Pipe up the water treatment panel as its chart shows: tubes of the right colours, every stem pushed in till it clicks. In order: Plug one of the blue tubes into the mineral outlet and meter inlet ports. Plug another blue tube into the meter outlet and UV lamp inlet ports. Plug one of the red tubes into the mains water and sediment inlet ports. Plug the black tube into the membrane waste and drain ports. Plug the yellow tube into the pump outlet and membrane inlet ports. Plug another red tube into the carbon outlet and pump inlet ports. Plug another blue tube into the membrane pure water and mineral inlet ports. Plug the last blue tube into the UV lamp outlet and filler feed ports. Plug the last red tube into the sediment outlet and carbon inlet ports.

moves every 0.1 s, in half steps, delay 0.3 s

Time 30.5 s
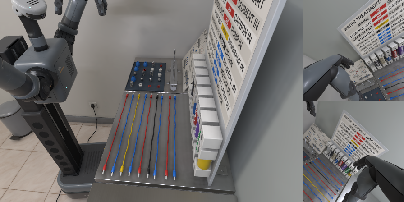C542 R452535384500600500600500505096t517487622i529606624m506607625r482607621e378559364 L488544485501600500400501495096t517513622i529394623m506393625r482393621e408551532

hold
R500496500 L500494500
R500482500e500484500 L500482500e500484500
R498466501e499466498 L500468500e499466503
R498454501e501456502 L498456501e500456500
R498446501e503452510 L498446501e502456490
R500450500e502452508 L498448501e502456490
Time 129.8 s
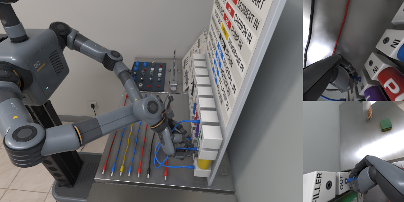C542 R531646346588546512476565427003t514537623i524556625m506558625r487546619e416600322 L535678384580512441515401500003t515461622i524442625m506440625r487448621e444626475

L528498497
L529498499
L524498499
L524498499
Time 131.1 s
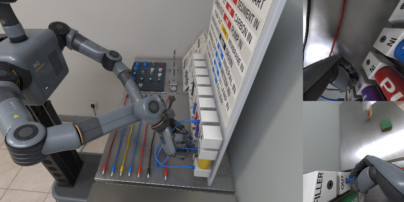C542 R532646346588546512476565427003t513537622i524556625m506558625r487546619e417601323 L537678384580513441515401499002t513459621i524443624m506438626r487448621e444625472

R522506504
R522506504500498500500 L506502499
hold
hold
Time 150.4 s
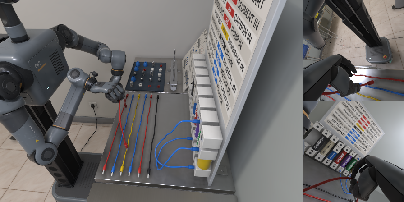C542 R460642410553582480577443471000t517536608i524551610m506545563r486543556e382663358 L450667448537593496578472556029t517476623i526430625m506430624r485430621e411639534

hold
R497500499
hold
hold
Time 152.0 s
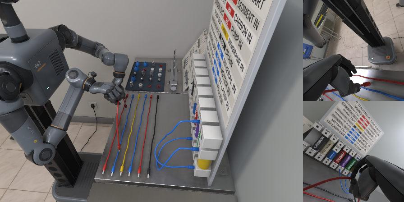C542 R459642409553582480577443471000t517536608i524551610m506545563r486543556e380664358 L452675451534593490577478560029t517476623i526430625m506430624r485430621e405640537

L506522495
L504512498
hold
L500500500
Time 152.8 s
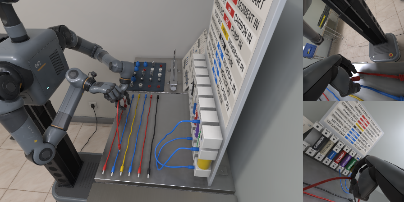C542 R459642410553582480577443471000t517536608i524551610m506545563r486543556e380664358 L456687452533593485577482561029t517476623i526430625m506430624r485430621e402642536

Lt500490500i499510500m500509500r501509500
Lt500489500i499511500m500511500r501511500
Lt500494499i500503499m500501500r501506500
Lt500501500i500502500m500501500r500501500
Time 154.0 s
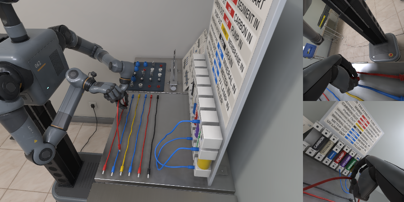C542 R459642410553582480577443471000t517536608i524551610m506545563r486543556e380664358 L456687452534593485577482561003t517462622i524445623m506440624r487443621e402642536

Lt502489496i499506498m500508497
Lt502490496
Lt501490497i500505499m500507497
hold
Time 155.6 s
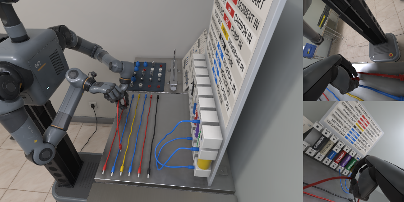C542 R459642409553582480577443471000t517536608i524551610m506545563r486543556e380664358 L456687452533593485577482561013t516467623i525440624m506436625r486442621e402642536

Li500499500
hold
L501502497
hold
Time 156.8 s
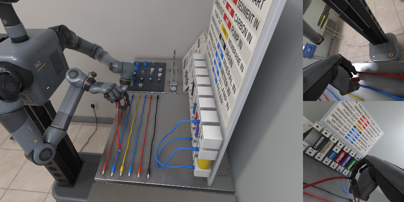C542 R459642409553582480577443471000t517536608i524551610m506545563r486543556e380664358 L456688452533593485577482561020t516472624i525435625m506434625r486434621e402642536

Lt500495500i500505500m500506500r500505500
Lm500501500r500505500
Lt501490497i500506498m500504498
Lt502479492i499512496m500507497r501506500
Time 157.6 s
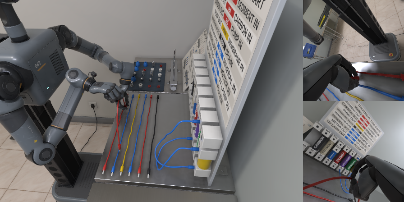C542 R459642410553582480577443471000t517536608i524551610m506545563r486543556e380664358 L456688452533593485577482561005t517464623i525442624m506442624r487444621e402642536

Lt503482493i499512495
Lt503484494i499511496m500507497
Lt503486495i499510496m500506497
Lt503487495
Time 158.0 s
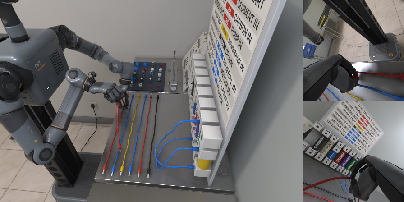C542 R459642409553582480577443471000t517536608i524551610m506545563r486543556e380664358 L456688452533593485577482561004t516463623i525442624m506442625r487447621e402642536

L500498500t503483494i499511496m500507497
L500492500
L500472500
L502448499
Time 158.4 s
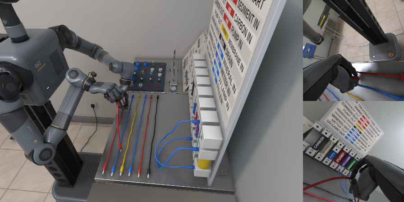C542 R459642410553582480577443471000t517536608i524551610m506545563r486543556e380664358 L456688452533593485577482561005t517463623i524442624m506442624r487447621e402642536

L506424499500496500500e518490500
L511406499499494503500
R504502503 L514392497499494503500
R507504505 L521384498501492502500
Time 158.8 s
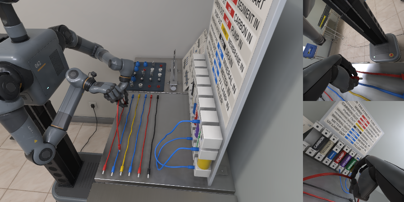C542 R459642410553582480577443471000t517536608i524551610m506545563r486543556e380664358 L456682452534593485577482561005t517463623i525442624m506442625r487447621e404641537

R513506507 L526380498500490500500
R519508510 L526380498498488501500
R522508511 L524380499499488503500
R521510514 L526380498499490503500e561440491
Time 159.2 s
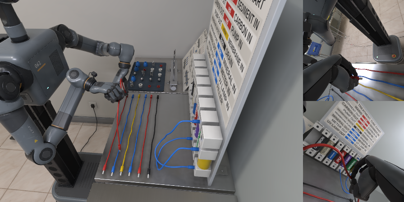C542 R460642410553582480577443471000t517536608i524552610m506545563r486543556e381664359 L459662452533593486574483565004t517463623i525442624m506443624r487447621e411637536

R519510515499500498500 L526380498498490501500e556426496
R519510515 L524380499500488500500e553422493
R514510518 L521388498498488501500e542416498
R508510523 L521400498498490501500e535428493
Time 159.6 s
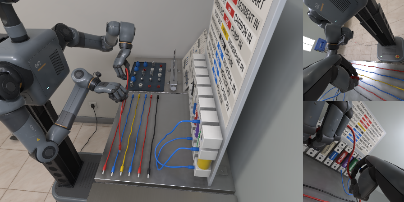C542 R464644412553582480577443471000t517536608i524552610m506545563r486543556e383664361 L464635451534593488569484571004t517463623i525442624m506443624r487447621e424626533

R503508519 L516428501t503481493i499512496r500501500e524454490
R502508508 L507460501r500504498
R500510500 L503480501497498499500
Ri499487492
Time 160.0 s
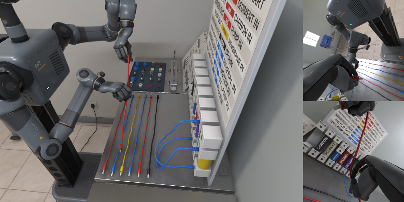C542 R468646417554582480576442471000t517536608i524552610m506545563r486543556e385664364 L470607451534594491562485577004t516463623i525442624m506442625r487446621e434609532

R500512496
hold
hold
hold
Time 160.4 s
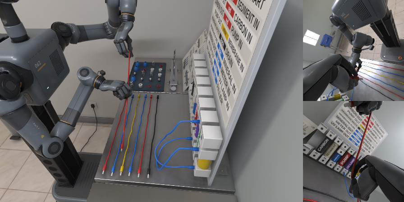C542 R468646419554582480576442471000t517537607i524552609m506545563r486543556e386664365 L470603451533594493562484577004t516462623i524442625m506441625r487443622e436606531

Rt502512496i499490496
Rt501504504i500501508m500496510r500498504
Rt500485515i502526517m500507539r501495526
Rt499461515i504546514m500541557r499520557
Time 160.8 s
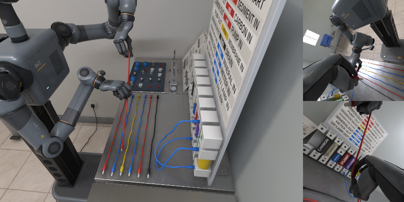C542 R468646419554582480576442471000t517537607i524552609m506545563r486543556e386664366 L470603451533594493562484577004t516462623i525442625m506441625r487444622e436606531

Rt499453508i504543505m500557547r496556558
Rt500469500i503526497m500549519r495567533
Rt501485497i501511497r497540507
Rt500494499m500513499r499514498
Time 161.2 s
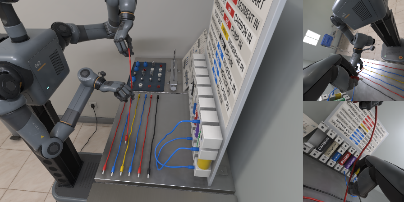C542 R468647418554582480576443471010t517530619i526569624m506544592r487536574e386664365 L471602451534594492562485577004t516462623i525442625m506441626r487448620e436606531

Rt500496499r499508499
hold
hold
R500500496501500502500t500510502i499492502m500497500r500496500
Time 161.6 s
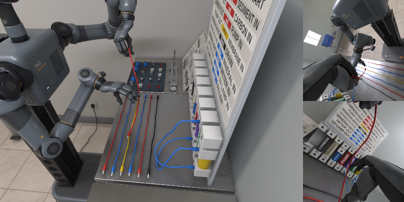C542 R468647418554582479576442471096t517489622i529606623m506602625r483601622e386664365 L471602451534594491562485577004t516462623i525442625m506441625r487450620e436606531

R502500490501498506500t500512502i499487502m500491500r501490500
R505502470501492520500t500510501i499485501m500488500r501489500
R506504447503484532500t500510500i499489500m500488500r501489500e492498475
R509506426504478543500t500511500i499491499m500488500r501489500e493496470
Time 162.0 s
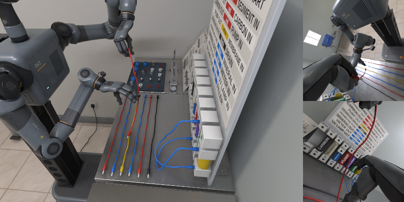C542 R468647418554582479577443471096t517487622i529606623m506606625r482607621e385664365 L471602451534594491562485577004t516462623i525442625m506441625r487450620e436606531

R512508415504474552500t500512500i499490500m500488500r501489500e501494477
R512510415503470553500t500513500i499489500m500488500r501489500e512492480 L502500499
R509510426499466546500t500511500i499488500m500488500r501489500
R504510446493456531500t500510500i499490500m500488500r501488500 L501500502
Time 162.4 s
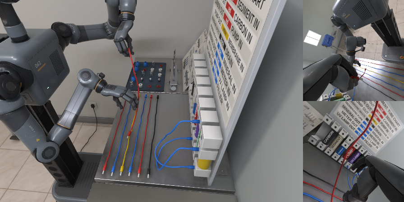C542 R469649407535593486590463479068t517504624i527587625m506590625r483591621e384663360 L471602451534594491562486577004t516462623i525442625m506441625r487450620e436606531

R499512464490446516500t500508500m500495500r501493500 L499498503
R496516475487442505500t500502500m500495500r501494500 L496498502499500498500
R495518482486438498500t500503500 L498498501
R494518485486438498500t500503499i500497499 L499498503
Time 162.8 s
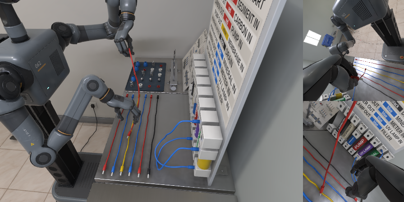C542 R470651391506599490600495506039t517518624i526572625m506575625r485576621e386661355 L471602451534594491562486577004t516462623i525442625m506441625r487450620e436606531

R494518485486438498500t500502500i500499500
R497518486487436498500 L501498502498500501500
R496516484488436499500i500501500 L501498502
R493518486487438500500 L499498503
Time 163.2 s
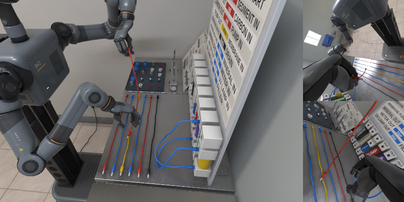C542 R469655386510598483586500550030t517523624i526569625m506570625r485570621e381658345 L471602452535593490561485577004t516462623i525442625m506441625r487450620e435606532

R491518491487438498500 L499498503499498498500
R488518502487436498500e504482478
R482518518486436498500e512484485
R476520533486436498500e519486488 L501500502
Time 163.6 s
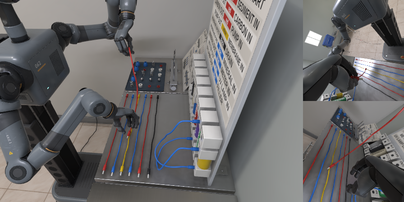C542 R468659383520596480553507585029t517524624i526569625m506570625r485570621e379653335 L471602452534593489562486578004t516462623i525442625m506441625r487450620e435607532

R474520541486436498500e523486492 L502500504
R474520545487438500500
R472520546487438500500 L498498501497500499500
R471520544487436498500
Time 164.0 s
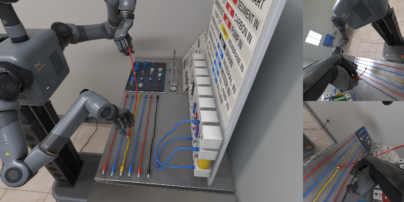C542 R465663387531593483507516598029t517524624i526569624m506570625r485570621e381650331 L471602452535593489561486578004t516462623i525442625m506441625r487450620e435607532

R473518543487438498500
R476516537488448499500
R482512530491458500500
R490508519496474500500
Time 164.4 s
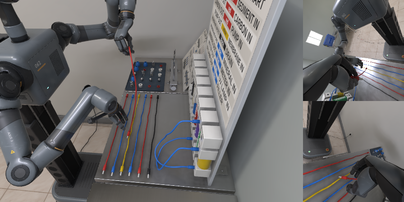C542 R459668397540591490461527588029t517524624i526569624m506570625r485570621e388646330 L471601453535593488561487578004t516462623i525442625m506441625r487450620e434607533

R495504507498490501500e506504508 L500500500
hold
hold
R500498500500500500500
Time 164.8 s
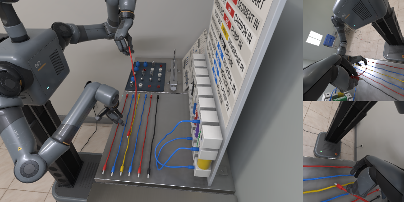C542 R455670404542591497436533569029t517524624i526569624m506570625r485570621e394644331 L471601453535593488561487578004t516462623i525442625m506441625r487450620e434607533

hold
hold
hold
R504506500502502504500
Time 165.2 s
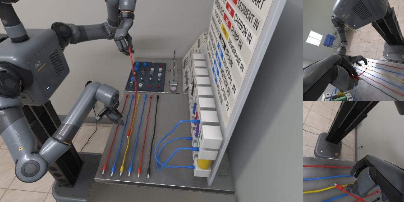C542 R455670404542591497435533568029t517524624i526569624m506570625r485570621e394645332 L471601453535593488561487578004t516462623i525442625m506441625r487450620e434607533

R512514498503504510500
R529532494507512521500
R543550491509518529500
R539552493507514526500
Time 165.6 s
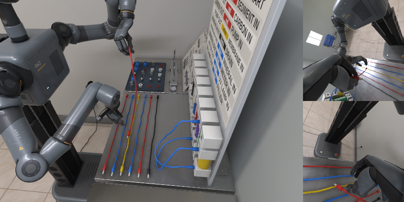C542 R455671404540592497435531569029t517524624i526569624m506570625r485570621e395645332 L471601453535593488561487578004t516462623i525442625m506441625r487450620e434607533

R527546495505510518500
R514540497 L498498501
R508532498
R504522498500500500500
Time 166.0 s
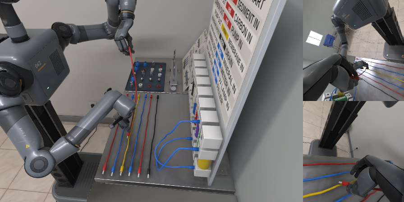C542 R463682402522598499438515577029t517524624i526569624m506570625r485570621e399646337 L471601453535593488561487578004t516462623i525442625m506441625r487450620e434607533

R503512501
R501504502
hold
hold
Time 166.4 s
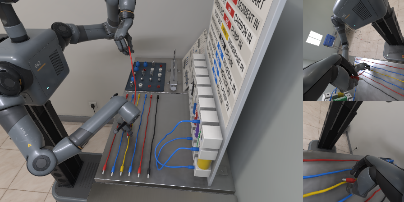C542 R464688402519598499439513578029t517524624i526569624m506570625r485570621e400647339 L471601453535593488561487578004t516462623i525442625m506441625r487450620e434607533

hold
Rt500506500i500495500m500494500r501493500
Rt500512500i499490500m500488500r501488500
Rt500509500m500491500r501492499
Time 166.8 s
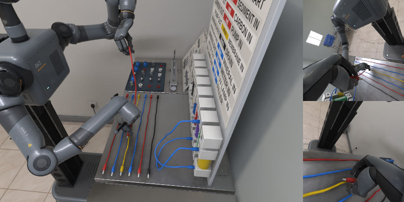C542 R465688402520598499439513578029t517524624i526569624m506570625r485570621e400647339 L471601453535593488561487578004t516462623i525442625m506441625r487450620e434607533

Rt501509498i500496499m500497499r500495499 L500500500
Rt500501500i500498500m500497500r500497500
Rt500505498i500497499m500498499r500495500
Rt501515495i499490497m500494498r500495500
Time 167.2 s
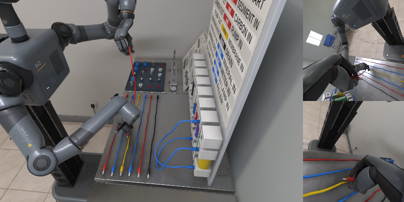C542 R465688402520598499439513578011t517533624i525561625m506560625r486560621e400647339 L471601453535593488561487578004t516462623i525442625m506441625r487450620e434607533

Rt503527488i499484494m500492496
Rt504526488
Rt504524489i499484493m500492496
Rt504522491i499484494
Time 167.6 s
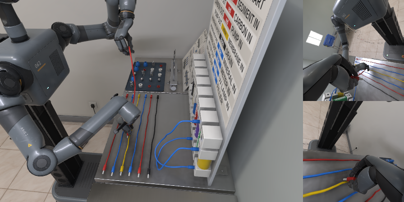C542 R464688402520598499439513578006t516537623i525559624m506558624r487555621e400647339 L471601453535593488561487578004t516462623i525442625m506441625r487450620e434607533

Rt504520491i499485494
Rt504519492i499486495m500492497
Rt504518493i499488495m500493497
Rt504516494
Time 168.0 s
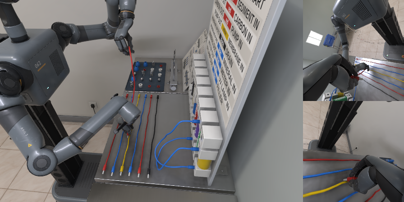C542 R464688402520598499439513578004t516538622i525559624m506558624r487554621e400647339 L471601453535593488561487578004t516462623i525442625m506441625r487450620e434607533

Rm500494497 L500500500502502499500
R500496500i499489496 L501504502
R500482500 L504514507506510495500e494492510
R500462500499498498500 L508530516512522489500e490480516
